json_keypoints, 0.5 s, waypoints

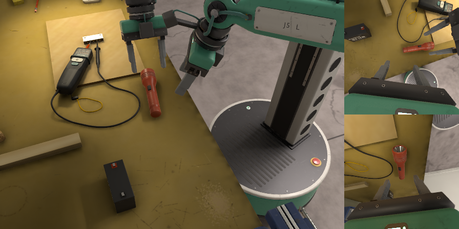R 583 -92 98, 20 44 -87, -93 37 -3, 67. L 585 50 159, 26 -27 -93, -72 -69 0, 66. Camera 971 497 713, -41 -51 -76, -79 62 0
{"right": {"points": [558.6, -145.5, 202.9, 623.0, -108.4, 99.1, 542.0, -76.5, 96.8]}, "left": {"points": [553.3, 82.4, 269.9, 553.4, 20.3, 158.6, 615.7, 79.7, 158.8]}}

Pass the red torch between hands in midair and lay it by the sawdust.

{"right": {"points": [555.4, -147.0, 194.1, 621.7, -112.8, 90.4, 544.3, -73.2, 90.5]}, "left": {"points": [553.4, 82.4, 269.7, 553.5, 20.3, 158.3, 615.8, 79.7, 158.6]}}
